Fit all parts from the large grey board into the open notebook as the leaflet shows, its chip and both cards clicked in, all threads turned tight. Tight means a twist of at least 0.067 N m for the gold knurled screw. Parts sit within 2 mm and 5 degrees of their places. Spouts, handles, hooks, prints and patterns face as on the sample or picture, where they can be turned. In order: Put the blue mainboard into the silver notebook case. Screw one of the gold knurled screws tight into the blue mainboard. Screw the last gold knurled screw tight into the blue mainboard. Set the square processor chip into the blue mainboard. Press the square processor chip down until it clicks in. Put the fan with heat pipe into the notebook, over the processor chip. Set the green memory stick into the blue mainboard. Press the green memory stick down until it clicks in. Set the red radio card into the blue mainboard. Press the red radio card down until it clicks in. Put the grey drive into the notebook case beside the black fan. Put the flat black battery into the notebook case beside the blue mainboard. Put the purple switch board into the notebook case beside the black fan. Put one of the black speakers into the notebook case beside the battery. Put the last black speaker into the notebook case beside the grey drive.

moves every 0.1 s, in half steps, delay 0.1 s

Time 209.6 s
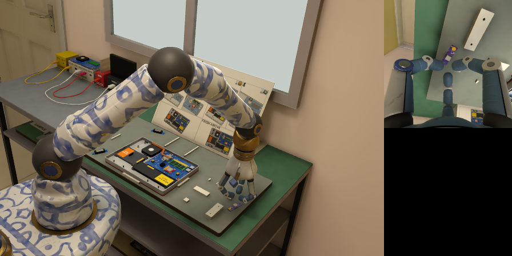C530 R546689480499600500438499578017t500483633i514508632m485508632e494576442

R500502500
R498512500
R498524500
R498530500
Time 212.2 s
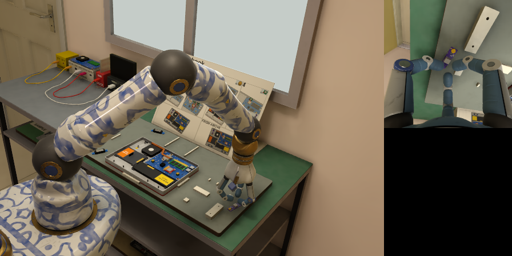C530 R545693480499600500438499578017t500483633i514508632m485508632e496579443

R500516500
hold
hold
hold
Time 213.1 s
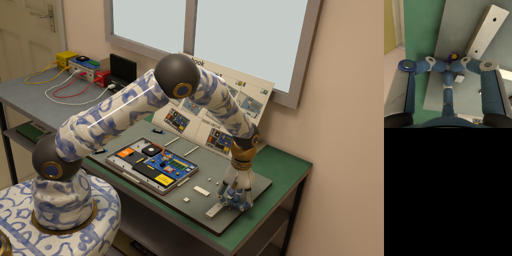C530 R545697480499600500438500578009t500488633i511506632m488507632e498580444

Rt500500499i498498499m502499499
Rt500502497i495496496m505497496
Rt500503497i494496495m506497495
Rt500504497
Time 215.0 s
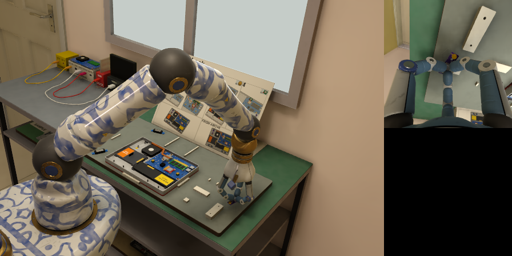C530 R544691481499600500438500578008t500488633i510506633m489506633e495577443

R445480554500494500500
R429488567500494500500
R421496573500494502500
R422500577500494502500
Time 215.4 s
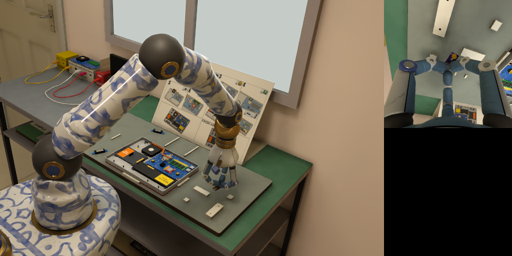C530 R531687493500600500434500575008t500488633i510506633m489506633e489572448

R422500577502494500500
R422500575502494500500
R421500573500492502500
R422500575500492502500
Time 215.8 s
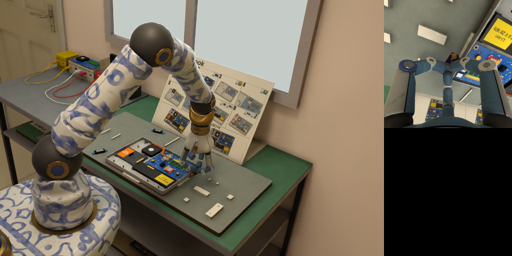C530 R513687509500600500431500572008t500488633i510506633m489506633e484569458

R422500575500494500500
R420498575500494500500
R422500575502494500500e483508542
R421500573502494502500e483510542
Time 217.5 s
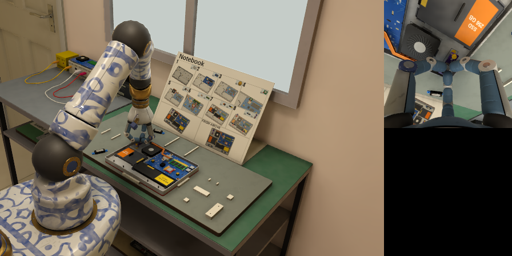C530 R465692553500600500422500562008t500488633i510506633m489506633e468577491

R500506498
R500510498
R500510500
R500510500
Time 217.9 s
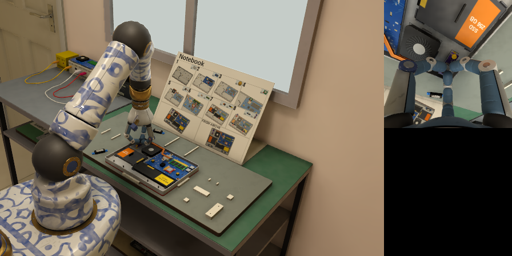C530 R465693553500600500422500562008t500488633i510506633m489506633e468578491

R500506500500498500500
hold
hold
Rt500501500i497499498m504499498
Rt500501500i499500500m501500500
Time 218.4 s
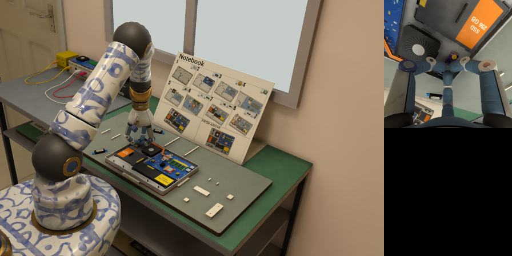C530 R465694553500600500421500561008t500488633i510506633m488506633e468579492

Rt500499500i501500500m499500500
Rt500498500i502501500m498501500
Rt500497500i503501500m497501500
Rt500496500i503502500m497502500
Rt500496500i503502500
hold
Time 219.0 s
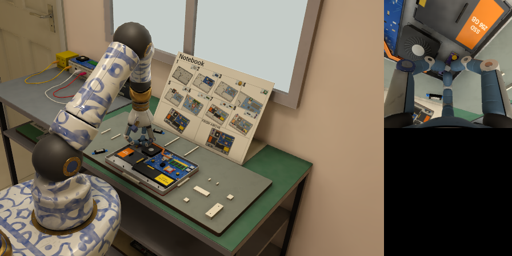C530 R465694553500600500421500561014t500485633i513507633m486507633e469579492

Rt500499500
R500500500
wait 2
R500496500
R500488500
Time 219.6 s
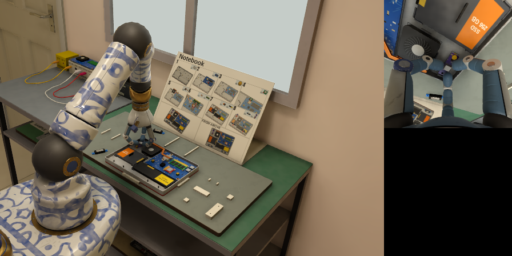C530 R465694553500600500421500561018t500483633i515508633m485508633e469579492

R500480500
R500476500
R502480500
R502490500
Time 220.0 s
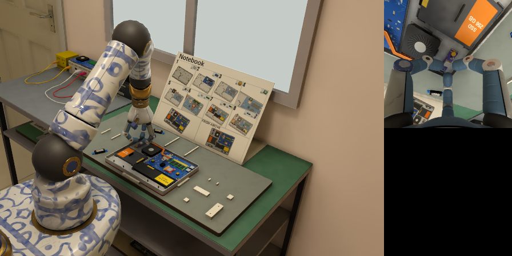C530 R465691553500600500421500561018t500483633i515508633m485508633e468577490

hold
hold
R504496510500508500500t500498500i502501500m499501500
R508494523500518502500
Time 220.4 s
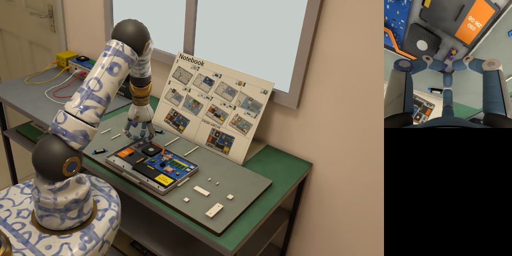C530 R465689553500600500421500561018t500483633i515508633m485508633e468576490

R515496542500530502500m499501500
R523498561500542500500
R527500574500552500500
R530502580500556500500
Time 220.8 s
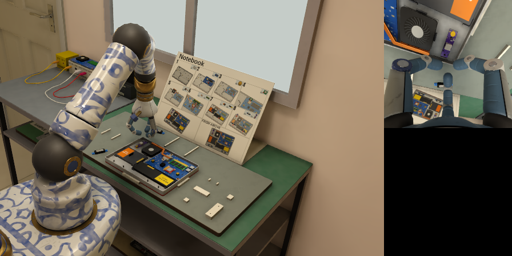C530 R468688562499600500437499578022t500481633i516509633m484509633e468581495

R529502574500554500500
R524500565502548500500
R519500549502534498500
R512500532502522498500
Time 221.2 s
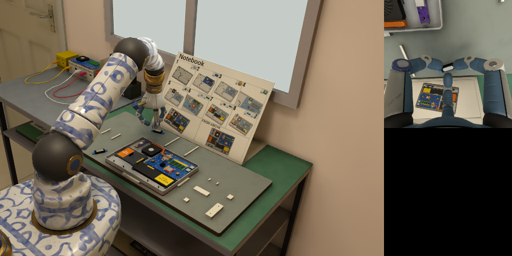C530 R474689579498600499473500596022t500481633i517509633m484509633e466594505

R507500515502512500500
hold
R500500500
hold
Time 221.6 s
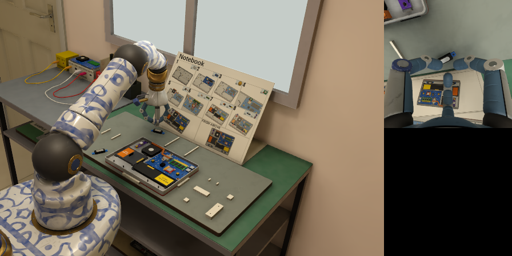C530 R476689583498600500483500599022t500481633i517509633m484509633e465598508

R498502500
R500512500
R500524500500498498500
R500530500
R498530498
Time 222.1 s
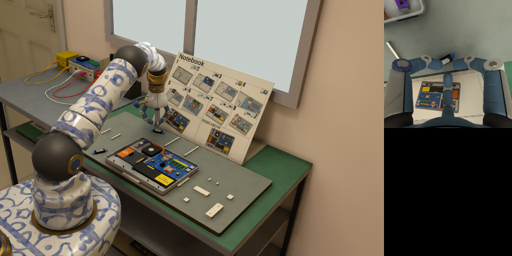C530 R476692584499600500483500598022t500481633i517509633m484509633e465600509

R500524498
R500516500
R500508500
hold
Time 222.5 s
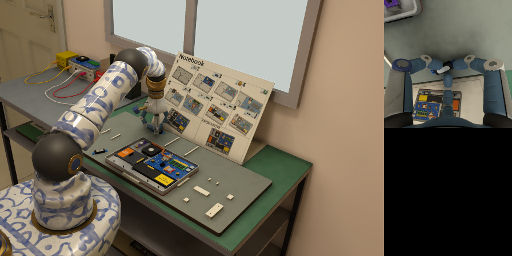C530 R476697583499600500482500598022t500481633i517509633m484509633e465602510

hold
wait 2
Rt500503500i497499500m503499500
Rt500506500i495498500m504498500
Ri495497500m504497500
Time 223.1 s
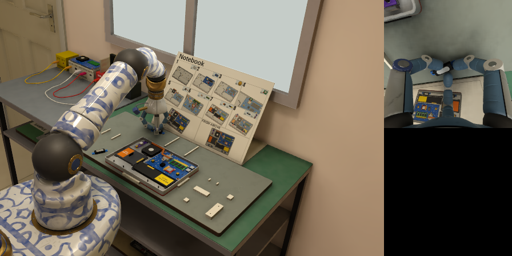C530 R476697583499600500482500598019t500483633i515509633m485509633e465602510

Rt500502500i495497500m502499500
Rt500499499i495497499m500499499
Rt500502498i498499498m503498497
Rt500504497i497498497m506496496
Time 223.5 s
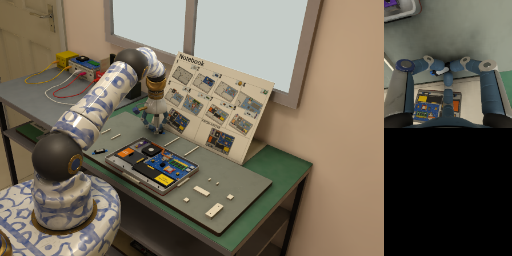C530 R476697583499600500482500598013t500484633i510506633m486509633e465602510

Rt500505498
hold
Rm504494497
hold
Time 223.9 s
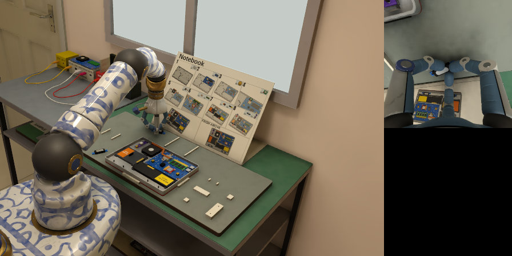C530 R476697583499600500482500598012t500485633i510506632m487510633e465602510

R500496500
R500490500
R500488500
R500488500t500504497i499500500m504493496
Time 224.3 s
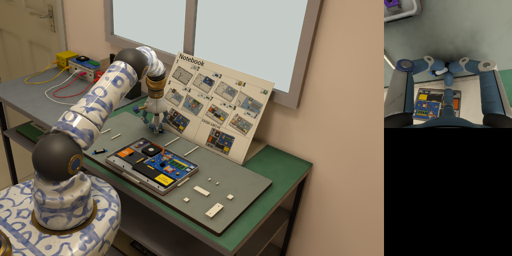C530 R476696584499600500482500598012t500485633i509505631m487509633e465602510

R500486500
R500484500
R500488498i498499498m504494496
Ri499499499
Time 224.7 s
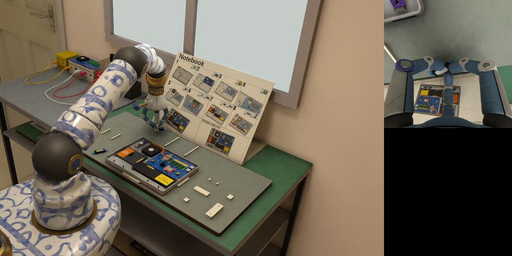C530 R476693584499600500482500598012t500484633i509505631m487509633e465600509

Rt500504498i501500500m503495497
hold
R500498500i500500499
R501484496t500503498i500501500m503496498
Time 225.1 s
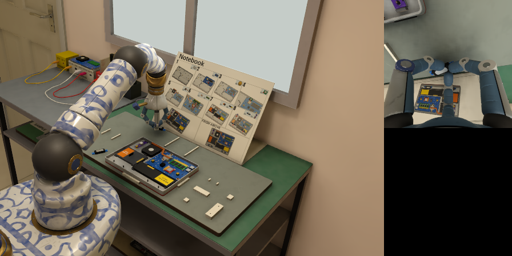C530 R476693583499600500482500598012t500484634i509505631m486509633e465600509

R502470486
R500470455498504500500t500504497m503496497
R501478423496510501500
R503488402494512501500
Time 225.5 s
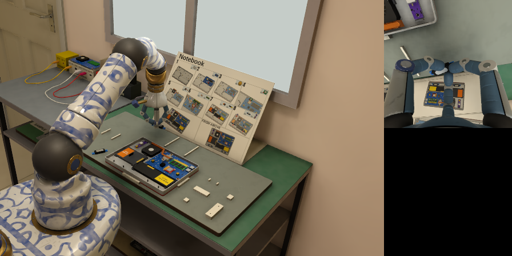C530 R476688576499600499484501599012t500485633i509506631m486509634e465593505

R503494392494512501500
R503498390494512501500i500499500m503495497
R503500390494512499500m504494497e502446443
R503500390494514499500i499499499m504494496
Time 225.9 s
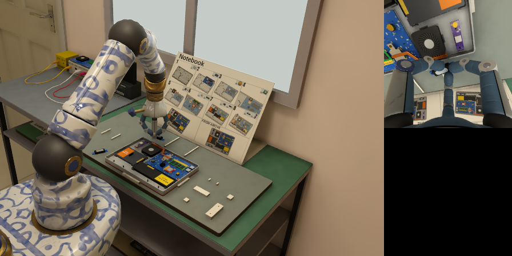C530 R477687553499600496494504600012t500485633i509505631m486509633e466577493

R503498390492514501500t500504497i498499499
R503498390492512501500
R503500390494512499500
R503500390494514499500
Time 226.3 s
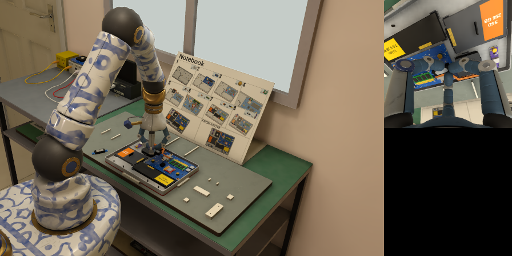C530 R478687528499600492504508600012t500485633i508505631m486509633e464567480

R503500392494512499500
R502506398494512499500
R503514412494510499500
R502524443494506501500
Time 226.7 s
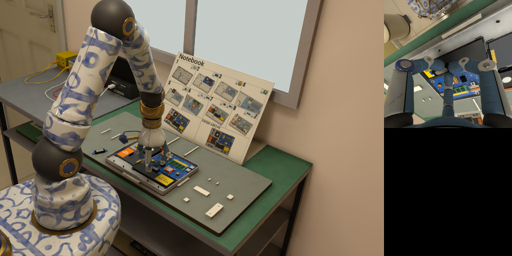C530 R478688505500599489513511599012t500485633i508505631m486509633e461560469

R501530473
R501520494
hold
hold
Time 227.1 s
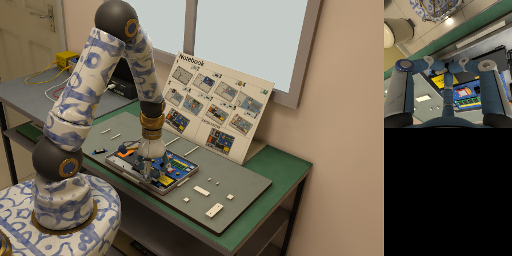C530 R479693500499599487515513598012t500485633i508505631m486509633e463561470

R498504498500500498500
R496508499501498496500
R496508499
R498506498
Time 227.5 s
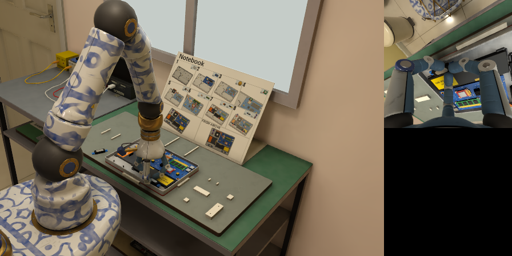C530 R478694500501599488514512598012t500485633i508505631m486509633e462561470

R500504500
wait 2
Rt500502499i499499499m502497498
R500502500t500500501i499500500m501500500
Rt500499500i501501500m499500500
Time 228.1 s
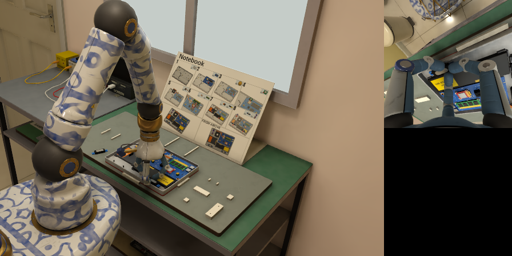C530 R478694499501599488514512598012t500485632i508505631m486509633e462561471

Rt500498500i502501500m498501500
Rt500497500i503501500m497501500
Rt500496500i503502500m496502500
Rt500493501i507504501m494503501
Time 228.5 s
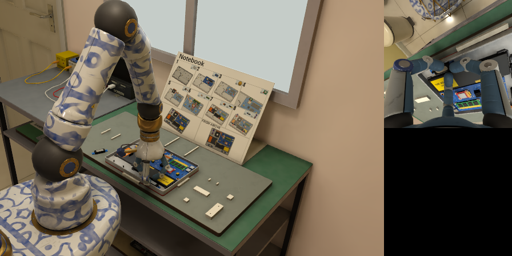C530 R478694499501599488514512598015t500483632i510506631m485510633e462561471

Rt500494501i507504501m495502500
Rt500495501i505503501m496502500
Ri503501501m497501501
hold
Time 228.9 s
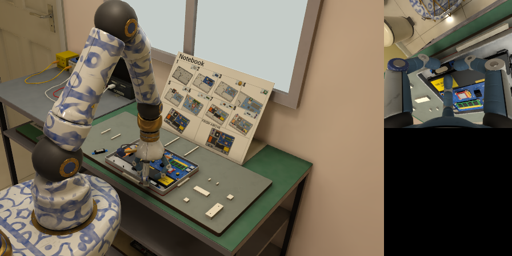C530 R478694499501599488514512598029t500476632i517510632m480512632e462561471

hold
R500498500t500501501
R500490500t500503500m499500501
R500482500m500499500
R500474500m502499500
R500478500t500501500
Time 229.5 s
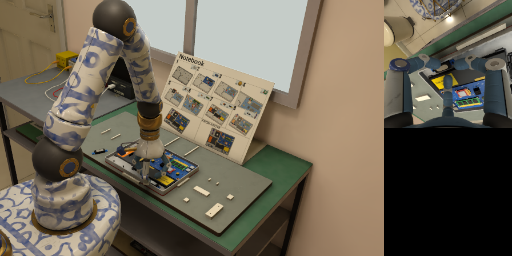C530 R478692499501599488514512598028t500478633i518510632m479512633e461560470

hold
R502498500
hold
hold
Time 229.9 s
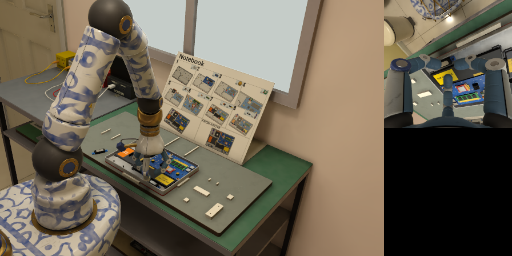C530 R478690500501599488514512598026t500479633i518510632m481511633e460559468

R488496510500508500500t500501499i499500500m502499499
R472494523502516498500t500503498i496498498m504497497
R452496539504524497500t500500499i499500500m501499499
R434498554504534497500t500502500i497499499m503498499
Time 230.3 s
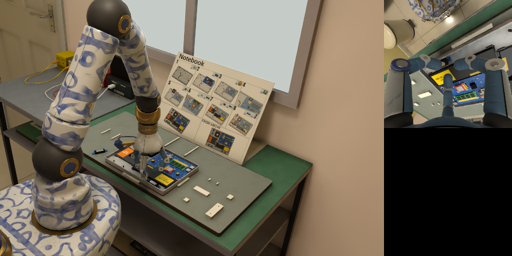C530 R475689502501599488520511597024t500480632i517510632m483510632e458558469

R424500564506540497500t500501501i501500501m500500501
R418500567508542499500t500501500i499499500m501500500
R416500567508542499500t500500501i501500501m499501501
R417500569506544499500
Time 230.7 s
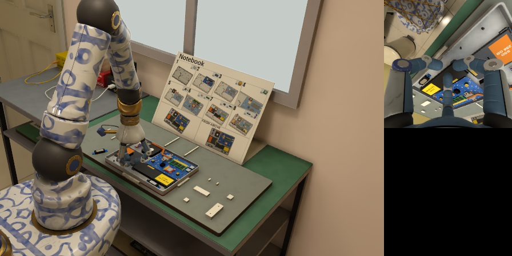C530 R459689515500600491547507588021t500481632i516509632m484509632e451559475

R417502569506544499500i501501501
R418502567506544499500
R424500562506542501500
R427500559506538501500
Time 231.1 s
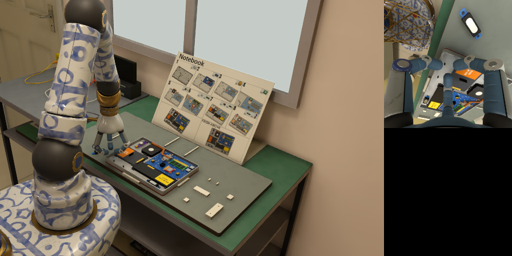C530 R441689530500600495574504567022t500481633i516509633m484509632e442562484

R447500546506528501500
R464500529504518501500
R484500513502510500500
hold
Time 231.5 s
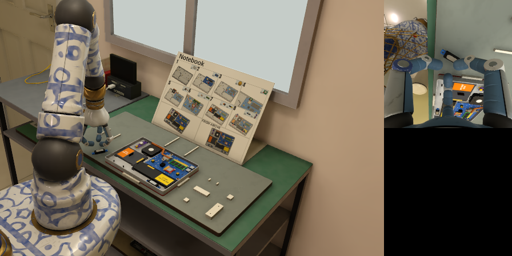C530 R428689540499600498587502549022t500481633i516510633m483510632e435565489

hold
hold
hold
hold
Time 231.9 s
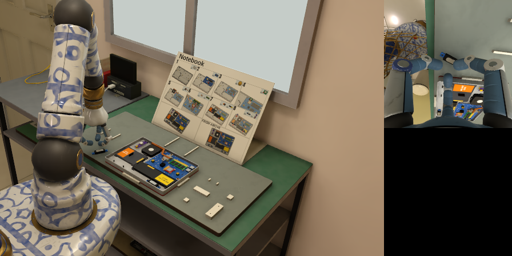C530 R427689540499600498588502548022t500481633i516510633m483510632e434565489

R500512498
R500524498502502500500
R502530498
R502532498502502502500
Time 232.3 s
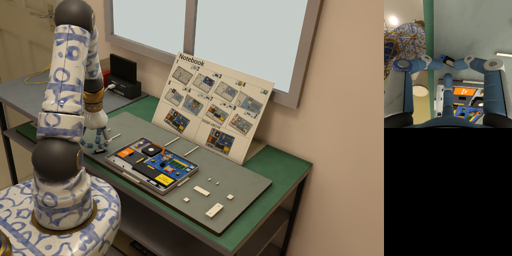C530 R427693540499600499588501547022t500481633i516510633m483510632e434566490

R500524500
R500516500
R500508498
hold
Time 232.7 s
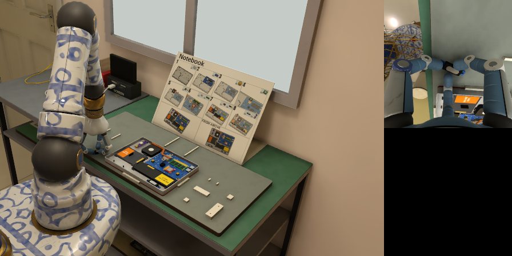C530 R428698540499600500589501546022t500481633i516510633m483510632e434569493

hold
Rt500503500i498498500m502499501
Rt500505500i496497500m504498501
Rt500505500i496497500m504498500
Rt500505500i495498500m505497500
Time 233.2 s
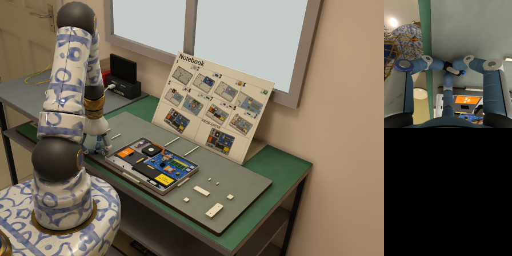C530 R428698540499600500589501546018t500484633i515508633m485509633e434569494

Rt500502499i499500499m501500499
Rt500501498i496499497m504498497
Rt500502497i494497495m506497495
hold
